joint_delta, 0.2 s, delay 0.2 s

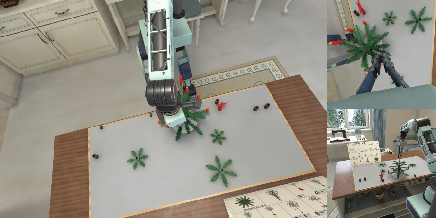R joints -2 39 -17 72 18 76 -112, 594 -44 202, -7 13 -99, 99 9 -6, 11. Torso joints 336. Camera 842 -82 849, -44 -1 -90, 23 97 -13

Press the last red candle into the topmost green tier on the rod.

R497488499512496489501489
